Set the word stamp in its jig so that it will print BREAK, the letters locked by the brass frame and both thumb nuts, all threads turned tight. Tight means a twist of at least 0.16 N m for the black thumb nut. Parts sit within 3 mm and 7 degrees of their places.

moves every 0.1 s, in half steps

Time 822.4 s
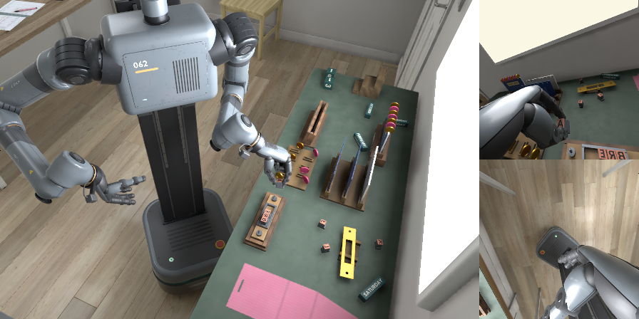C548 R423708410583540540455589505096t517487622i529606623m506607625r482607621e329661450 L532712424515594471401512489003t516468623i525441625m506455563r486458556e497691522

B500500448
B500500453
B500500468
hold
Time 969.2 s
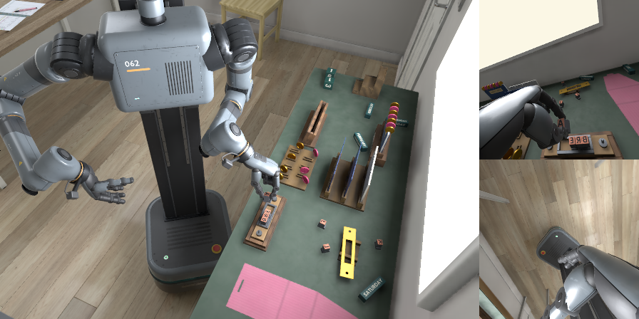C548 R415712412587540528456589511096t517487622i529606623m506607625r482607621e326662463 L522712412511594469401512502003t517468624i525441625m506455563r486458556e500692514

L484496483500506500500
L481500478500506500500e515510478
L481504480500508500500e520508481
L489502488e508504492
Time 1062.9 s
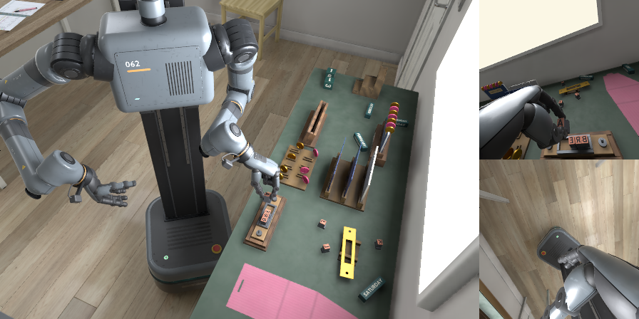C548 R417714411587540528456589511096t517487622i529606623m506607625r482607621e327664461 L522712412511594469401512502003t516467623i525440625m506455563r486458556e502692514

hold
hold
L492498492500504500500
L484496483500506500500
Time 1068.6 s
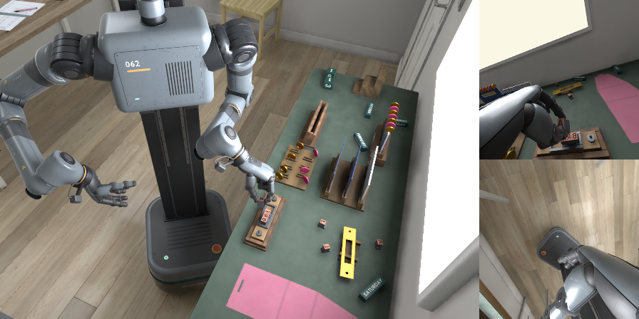C548 R417714411587540529456589511096t517487622i529606623m506607625r482607621e327664461 L518712408509594468401512508003t516468623i525441625m506455563r486458556e501694510

B500500529
R502500500 L502500502 B500500546
B500500553
B500500548
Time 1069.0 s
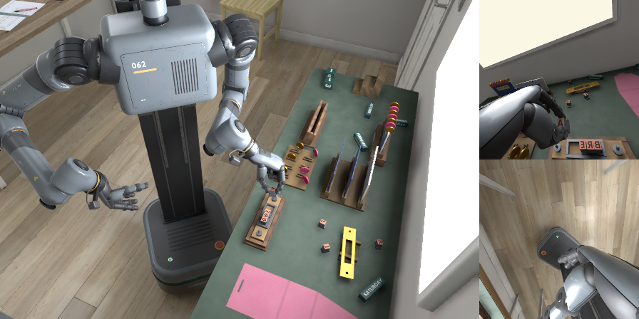C548 R427714408582540540455589505096t517487622i529606623m506607625r482607621e331664448 L528712419514594470401512494003t516468623i525441625m506455563r486458556e497694517

B500500532
hold
hold
L498500498
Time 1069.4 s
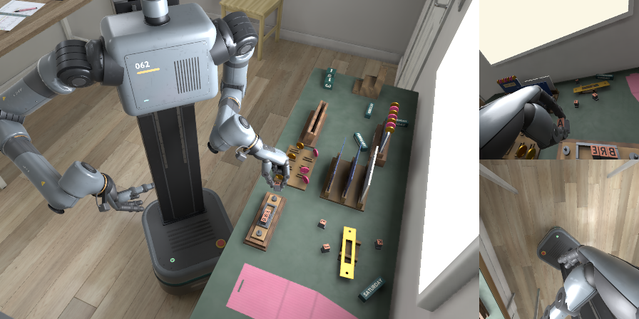C548 R430714408581540543455589503096t517487622i529606623m506607625r482607621e333664441 L530712422515594470401512490003t516468623i525441625m506455563r486458556e495694521

hold
hold
hold
hold
L500500502
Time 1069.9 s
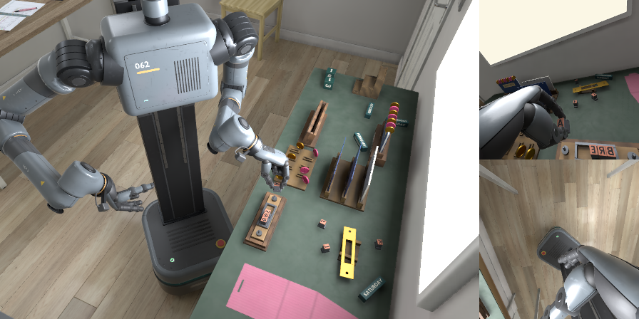C548 R430714408581540543455589503096t517487622i529606623m506607625r482607621e333664441 L530712422515594470401512491003t516468623i525441625m506455563r486458556e495694520

L507498511500496500500
L513496520500494502500
L516498523500494500500
L514502524500492498500
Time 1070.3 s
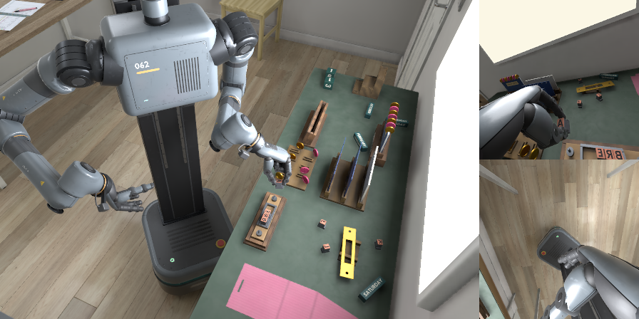C548 R430714408581540543455589503096t517487622i529606623m506607625r482607621e333664441 L532711425515594471402512487003t516468623i525441625m506455563r486458556e495693523

L509502514
L503502505
hold
hold
B500500498
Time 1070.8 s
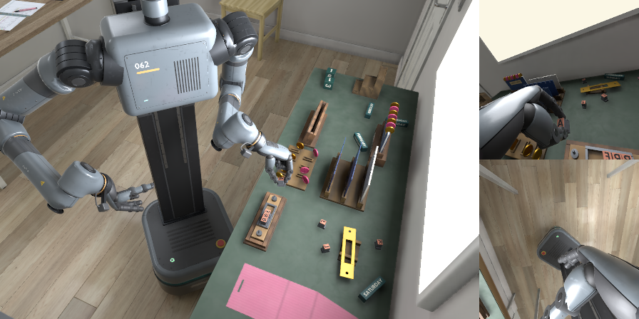C548 R430714408581540543455589503096t517487622i529606623m506607625r482607621e333664441 L534712427517594471402513485003t516468623i525441625m506455563r486458556e494692524

B500500488
B500500471
R498500500 B500500454
L498498498 B500500447
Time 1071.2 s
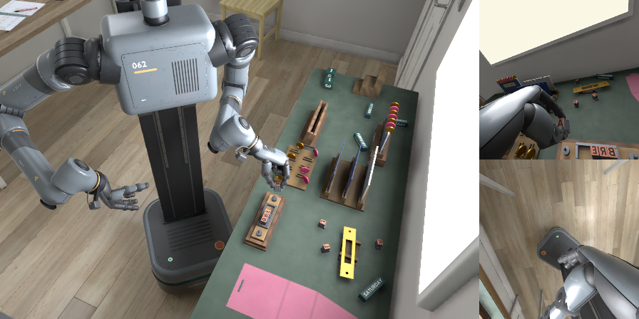C548 R424714409584540537455589507096t517487622i529606623m506607625r482607621e330664450 L529712420514594470401512492003t516468623i525441625m506455563r486458556e497692520

B500500453
B500500468
hold
R504500499 L504502501
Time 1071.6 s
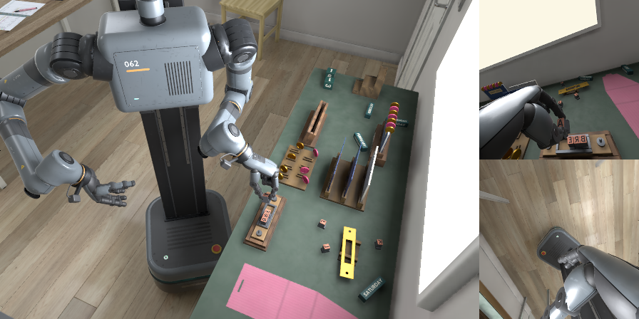C548 R416714411587540528456589511096t517487622i529606623m506607625r482607621e327664462 L521712411511594468401513503003t516468623i525441625m506455563r486458556e500692513

hold
hold
hold
hold
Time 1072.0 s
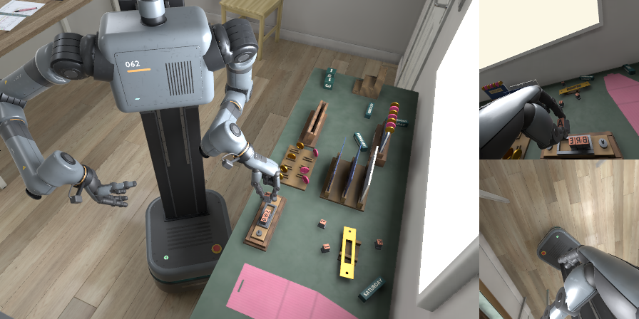C548 R417714411587540529456589511096t517487622i529606623m506607625r482607621e327664461 L522712412511594469401513502003t516468623i525441625m506455563r486458556e500692514

hold
L500500498
L492498492500504502500e508504490
L484496483502506502500e516508482
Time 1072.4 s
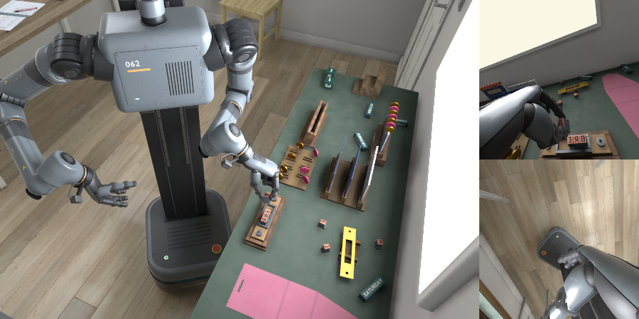C548 R417714411587540529456589511096t517487622i529606623m506607625r482607621e327664461 L521712411510594469401512504003t516468623i525441625m506455563r486458556e501692513

L481498480500508500500e514508480
L481502480498508500500
L489504488
hold
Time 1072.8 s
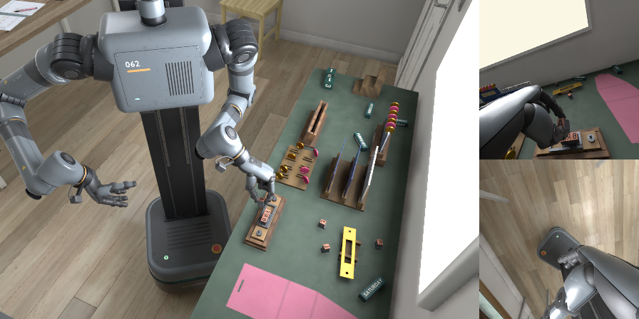C548 R417714411587540528456589511096t517487622i529606623m506607625r482607621e327664461 L518712407509594468401512508003t516468623i525441625m506455563r486458556e503694510

hold
hold
B500500505
B500500520
B500500538
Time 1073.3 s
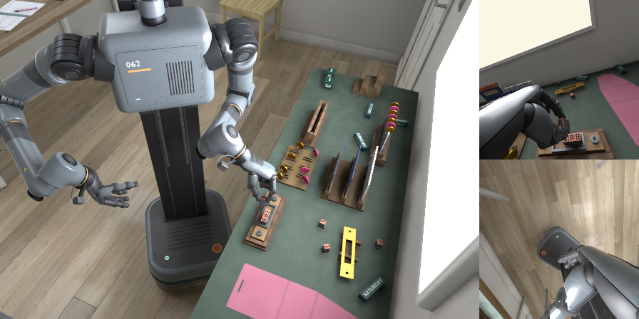C548 R419714410586540532456589509096t517487622i529606623m506607625r482607621e328664459 L521712410510594468401512504003t516468623i525441625m506455563r486458556e502694511

L502500502 B500500551
R504500499 B500500551
B500500540
B500500521
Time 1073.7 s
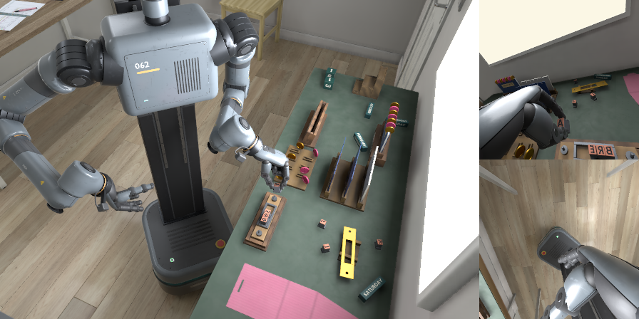C548 R430714408581540543454589503096t517487622i529606623m506607625r482607621e333664442 L531712422514594470401512490003t516468623i525441625m506455563r486458556e497694520

R496500501
L496498499
L498500498
hold
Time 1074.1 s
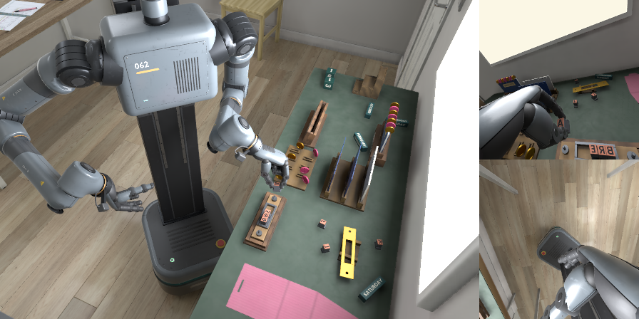C548 R430714408581540543455589503096t517487622i529606623m506607625r482607621e333664441 L530712422514594470401512491003t516468623i525441625m506455563r486458556e497694520

L502500500
hold
hold
L500500502
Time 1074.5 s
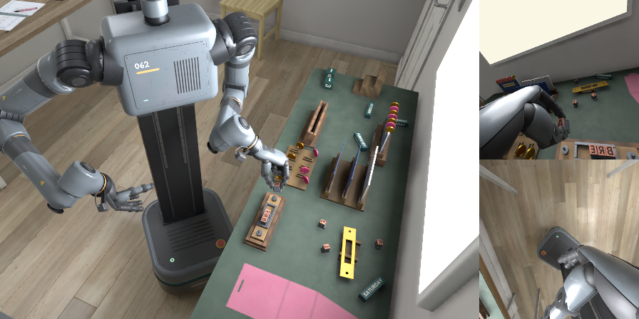C548 R430714408581540543455589503096t517487622i529606623m506607625r482607621e333664442 L530712422514594470401512491003t516468623i525441625m506455563r486458556e497694520

L507498511500496500500
L513496520502494500500
L516498523502492500500
L516502523500492498500
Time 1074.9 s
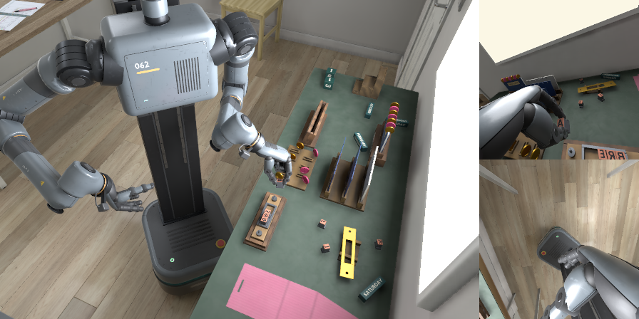C548 R430714408581540543455589503096t517487622i529606623m506607625r482607621e333664442 L533711426516594471402512486003t516468623i525441625m506455563r486458556e496693522

L509502514
hold
hold
hold
B500500494
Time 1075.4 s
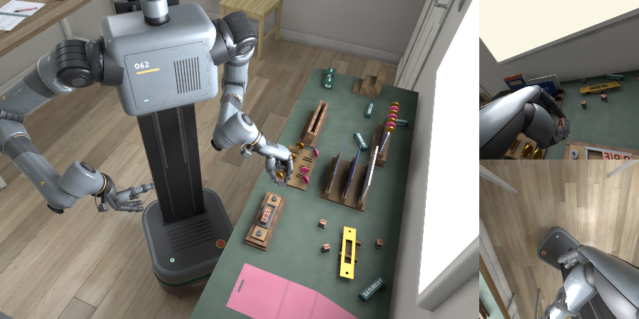C548 R430714408581540543455589503096t517487622i529606623m506607625r482607621e333664441 L534712427517594471402513485003t516468623i525441625m506455563r486458556e496692524

B500500480
L498500500 B500500462
R498500500 B500500449
B500500449
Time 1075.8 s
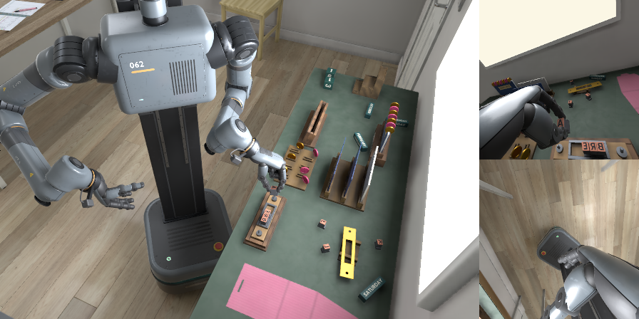C548 R421714410586540533455589509096t517487622i529606623m506607625r482607621e329664452 L526712417513594469401513497003t516468623i525441625m506455563r486458556e500692519

R498500500 B500500460
B500500480
hold
R504500499
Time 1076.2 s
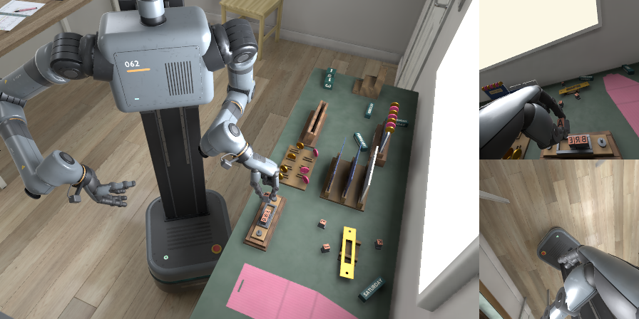C548 R416714411587540528456589511096t517487622i529606623m506607625r482607621e327664461 L522712412511594469401513502003t516468623i525441625m506455563r486458556e502692514

hold
L500500500
hold
hold
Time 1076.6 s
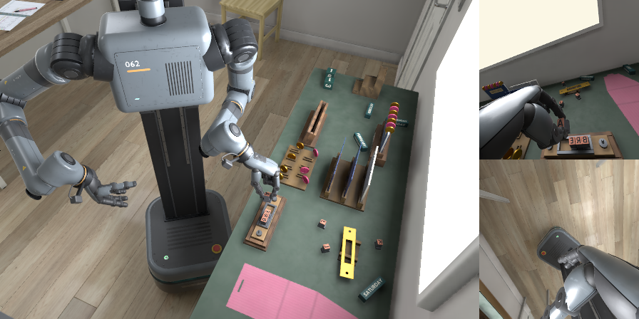C548 R417714411587540529456589511096t517487622i529606623m506607625r482607621e327664461 L522712412512594469401513502003t516468623i525441625m506455563r486458556e502692514

L492498492500504502500
L484496483502506502500
L481500478500508500500
L481502478498508500500
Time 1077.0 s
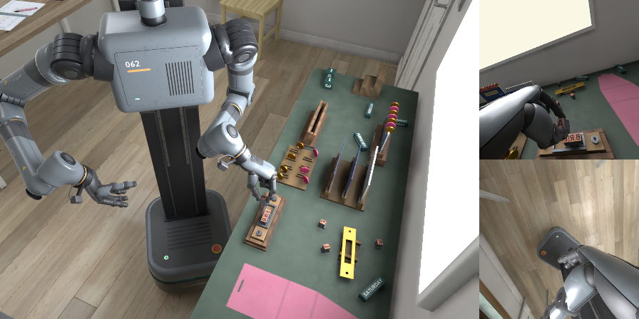C548 R417714411587540529456589511096t517487622i529606623m506607625r482607621e327664461 L519712408510594468401512507003t516468623i525441625m506455563r486458556e502693511

L489502488
hold
hold
B500500501
B500500511
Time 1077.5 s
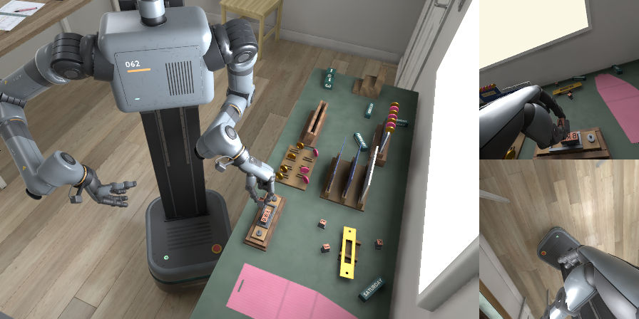C548 R417714411587540529456589511096t517487622i529606623m506607625r482607621e327664461 L518712408509594468401512508003t516468623i525441625m506455563r486458556e502694510

B500500529
R502500500 B500500546
L502500502 B500500553
B500500547
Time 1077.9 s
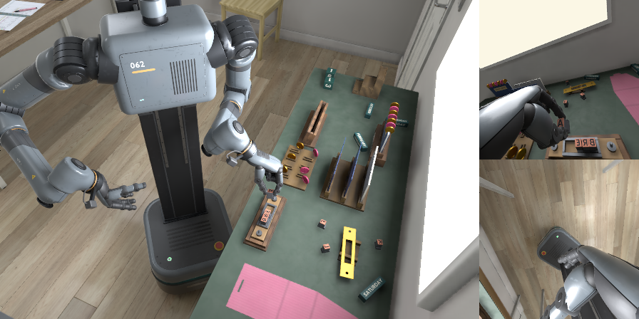C548 R426714409583540539455589506096t517487622i529606623m506607625r482607621e331664447 L527712417513594469401512496003t516468623i525441625m506455563r486458556e498694517

B500500532
hold
R496500501 L498500498
hold
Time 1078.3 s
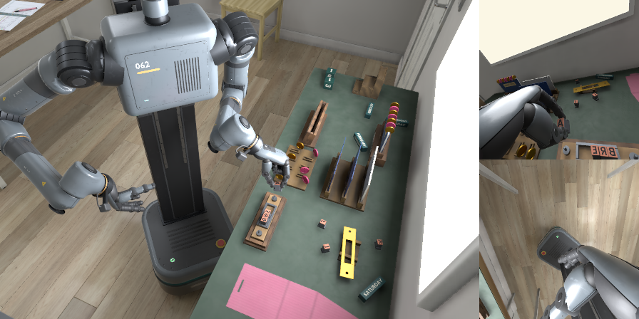C548 R430714408581540544455589503096t517487622i529606623m506607625r482607621e333664441 L530712422514594470401512490003t516468623i525441625m506455563r486458556e496694521

hold
hold
hold
hold
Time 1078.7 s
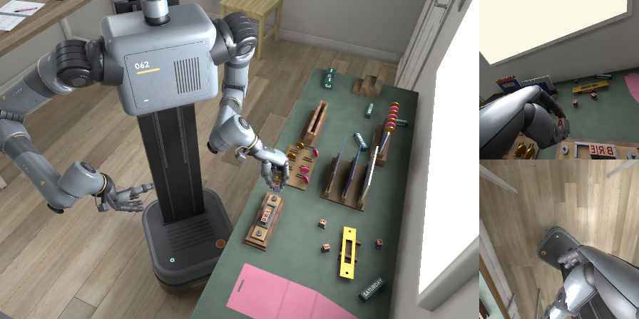C548 R430714408581540543455589503096t517487622i529606623m506607625r482607621e333664442 L530712422514594470401512491003t516468623i525441625m506455563r486458556e496694520

L500500502
L507498511500496500500
L513496520502494500500
L516498523502492500500
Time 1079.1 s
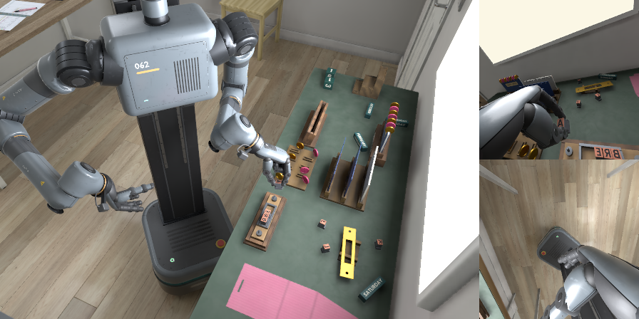C548 R430714408581540543455589503096t517487622i529606623m506607625r482607621e333664442 L532711425515594471402512488003t516468623i525441625m506455563r486458556e496693521

L516502523500492500500
L509502514
L503502505
L500502502500500498500
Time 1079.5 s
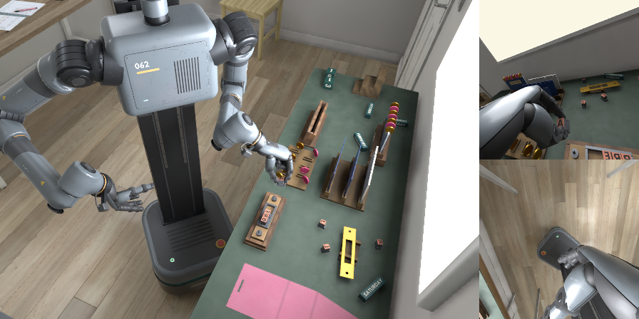C548 R430714408581540543455589503096t517487622i529606623m506607625r482607621e333664441 L534712427516594471402512485003t516468623i525441625m506455563r486458556e495692524

L500500500
hold
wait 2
B500500494
B500500480
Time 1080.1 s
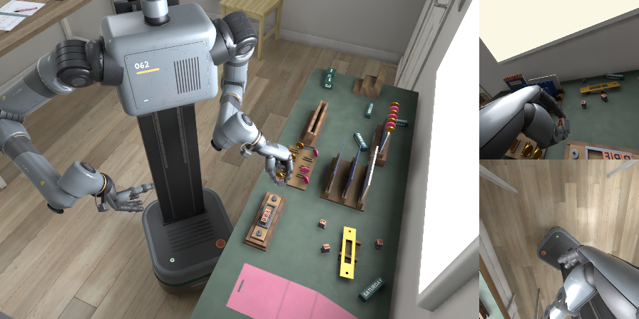C548 R430714408581540543455589503096t517487622i529606623m506607625r482607621e333664442 L533712427517594471402513485003t516468623i525441625m506455563r486458556e496692524

B500500462
R498500500 L498500498 B500500450
B500500449
R498500500 B500500459
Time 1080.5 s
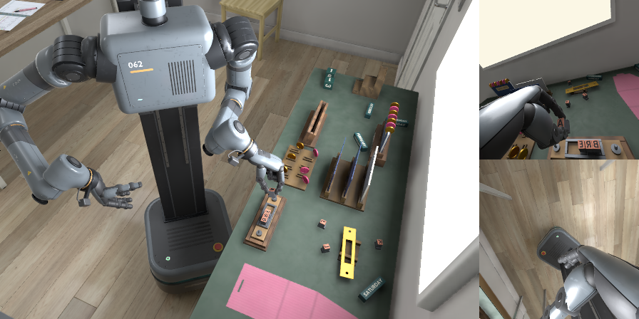C548 R419714410586540532455589509096t517487622i529606623m506607625r482607621e328664457 L525712415513594469401513498003t516468623i525441625m506455563r486458556e500692516

B500500478
L502500502
R504500499
hold
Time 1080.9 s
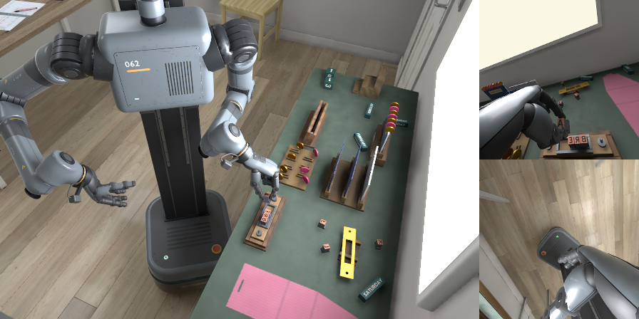C548 R416714411587540528456589511096t517487622i529606623m506607625r482607621e327664461 L522712412511594469401513503003t516468623i525441625m506455563r486458556e501692514

hold
hold
hold
hold
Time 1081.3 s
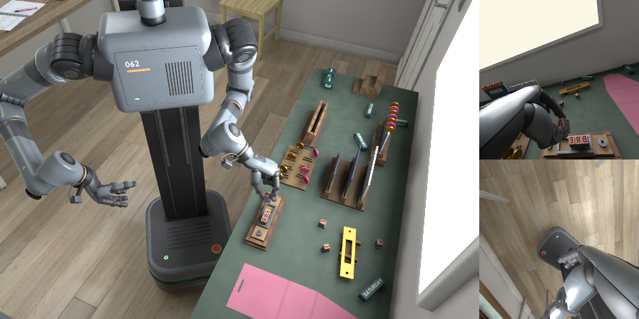C548 R417714411587540528456589511096t517487622i529606623m506607625r482607621e327664461 L522712412511594469401513502003t516468623i525441625m506455563r486458556e501692514

L492498492500504502500
L484496483502506502500t505484495
L481500480500508500500
L481502480498508500500
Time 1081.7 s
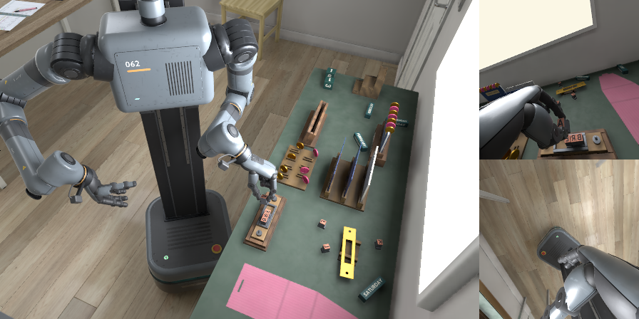C548 R417714411587540528456589511096t517487622i529606623m506607625r482607621e327664461 L519711409510594469401512506003t517468623i525441625m506455563r486458556e501693511

L489502488
hold
hold
B500500502
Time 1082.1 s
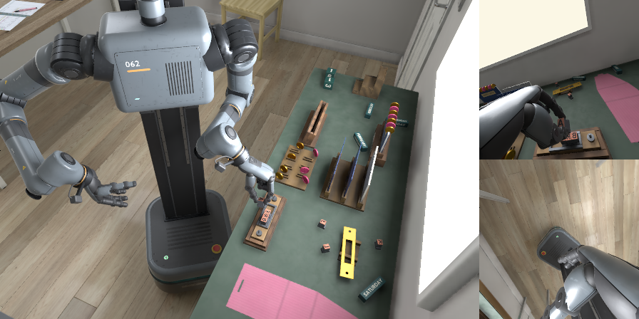C548 R417714411587540528456589511096t517487622i529606623m506607625r482607621e327664461 L518712408509594468401512508003t517468623i525441625m506455563r486458556e501694510

B500500512
B500500529
R502500500 B500500546
B500500553
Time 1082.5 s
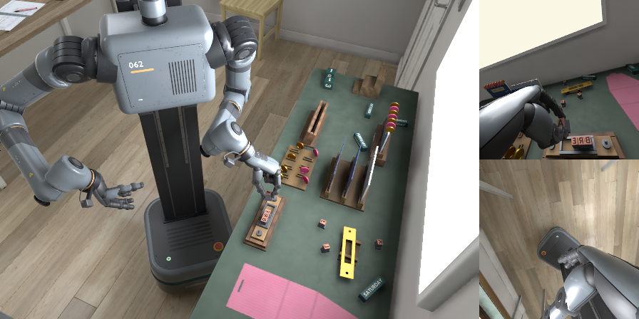C548 R424714409584540537455589507096t517487622i529606623m506607625r482607621e329664452 L525712415512594469401512498003t517468623i525441625m506455563r486458556e499694515

L502500502 B500500547
B500500532
hold
L498500498
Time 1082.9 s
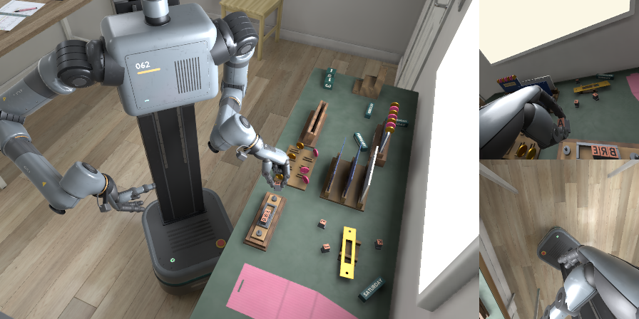C548 R430714408581540544454589503096t517487622i529606623m506607625r482607621e333664441 L531712423514594470401512490003t517468623i525441625m506455563r486458556e495694521

hold
hold
hold
hold
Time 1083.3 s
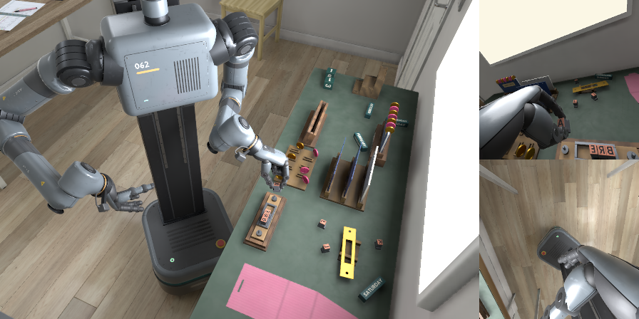C548 R430715408581540543455589503096t517487622i529606623m506607625r482607621e333664441 L530712422514594470401512491003t517468623i525441625m506455563r486458556e496694520

Lt503484495
hold
hold
L507498511500496500500
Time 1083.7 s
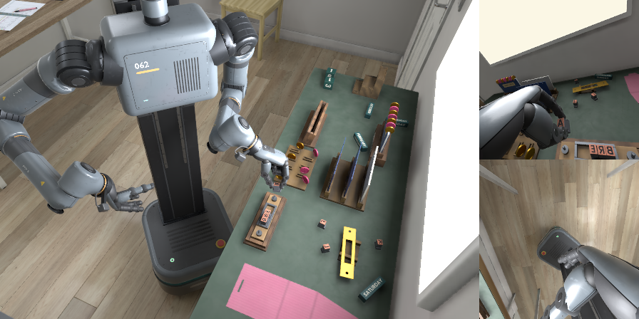C548 R430715408581540543455589503096t517487622i529606623m506607625r482607621e333664441 L530712422514594470401512490003t517468623i525441625m506455563r486458556e496694520

L513496520502494500500
L516500525502492500500
L516504523500492500500
L509502514
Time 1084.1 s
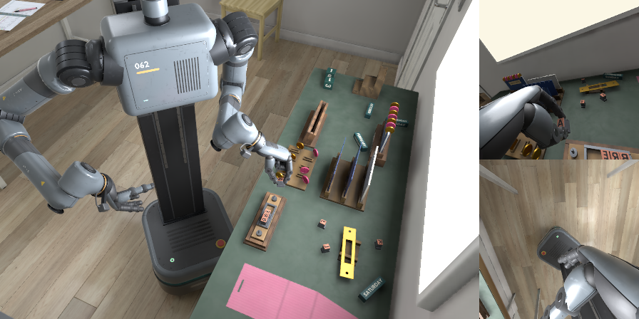C548 R430714408581540543455589503096t517487622i529606623m506607625r482607621e333664441 L533712427516594471402512485003t517468623i525441625m506455563r486458556e495692523

hold
L500500500500500498500
hold
hold
B500500498
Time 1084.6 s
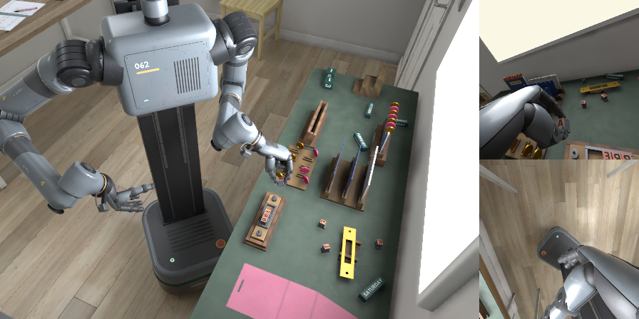C548 R430715408581540543455589503096t517487622i529606623m506607625r482607621e333664441 L534712427517594471402513485003t517468623i525441625m506455563r486458556e495692524

B500500488
B500500471
R498500500 B500500455
L498498498 B500500448
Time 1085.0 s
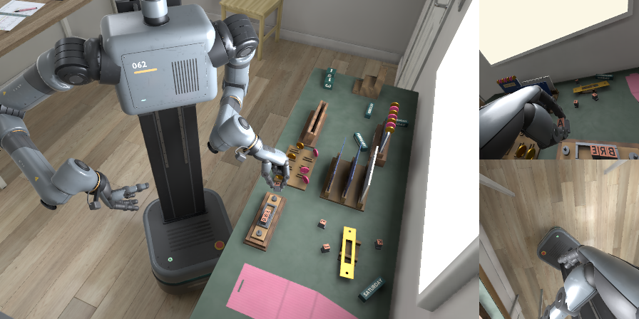C548 R424715409584540537455589507096t517487622i529606623m506607625r482607621e330664450 L529712420514594470401513492003t517468623i525441625m506455563r486458556e497692520

B500500453
B500500468
hold
R504500499 L504502501
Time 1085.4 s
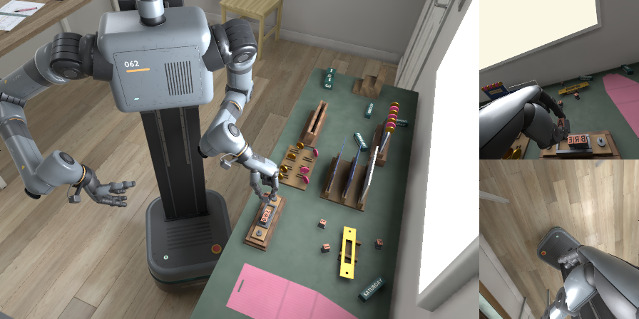C548 R416715411587540528456589511096t517487622i529606623m506607625r482607621e327664462 L521712411511594469401513503003t517468623i525441625m506455563r486458556e501692513

hold
hold
hold
hold
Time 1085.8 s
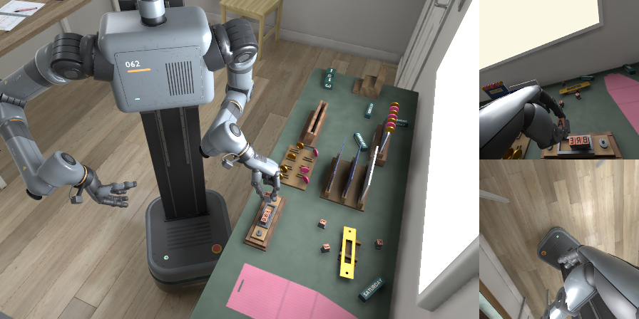C548 R417715411587540529456589511096t517487622i529606623m506607625r482607621e327664460 L522712412511594469401513502003t517468623i525441625m506455563r486458556e501692514

hold
L500500498
L492498492500504500500
L484496483502506502500
